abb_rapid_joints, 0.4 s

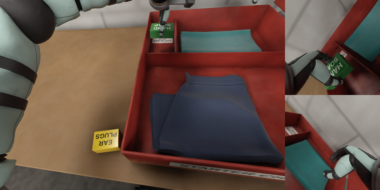R joints 131 39 -102 34 134 -71 29, 789 -143 1006, 3 1 -100, 97 23 3, 36, tips 13 15 104, 18 63 105, 3 64 105. L joints 126 45 -94 67 103 -83 83, 735 115 921, -1 9 -100, -99 -12 0, 49, tips 13 -9 105, 17 -70 105, 4 -71 105. Torso joints 93. Base. Head 17 34. Camera 259 26 1173, 54 24 -81, 28 -96 -10
T_ROB_R: MoveAbsJ [131.5,39.1,-101.9,34.3,134.1,-71.2,28.6], vmax, fine, tool0;
T_ROB_R: g_MoveTo 35.9;
T_ROB_R: Set_thumb [12.9,15.0,104.4];
T_ROB_R: Set_index [17.7,63.5,105.2];
T_ROB_R: Set_middle [3.3,63.6,104.9];
T_ROB_L: MoveAbsJ [126.0,44.6,-93.8,67.1,103.0,-83.3,83.1], vmax, fine, tool0;
T_ROB_L: g_MoveTo 49.1;
T_ROB_L: Set_thumb [12.7,-9.0,104.6];
T_ROB_L: Set_index [17.4,-70.3,105.2];
T_ROB_L: Set_middle [3.6,-71.0,105.0];
Set_torso [92.6];
Set_base [0.0,0.0,0.0];
Set_head [17.2,34.4];

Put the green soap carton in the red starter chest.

T_ROB_R: MoveAbsJ [131.6,39.3,-102.0,34.5,134.1,-71.2,28.7], vmax, fine, tool0;
T_ROB_R: g_MoveTo 36.1;
T_ROB_R: Set_thumb [12.8,15.1,104.4];
T_ROB_R: Set_index [17.4,64.3,105.2];
T_ROB_R: Set_middle [3.5,64.1,104.8];
T_ROB_L: MoveAbsJ [123.0,44.4,-94.6,69.3,99.1,-80.3,85.1], vmax, fine, tool0;
T_ROB_L: g_MoveTo 34.1;
T_ROB_L: Set_thumb [14.9,-39.9,97.4];
T_ROB_L: Set_index [16.9,-48.6,101.2];
T_ROB_L: Set_middle [3.8,-60.4,103.0];
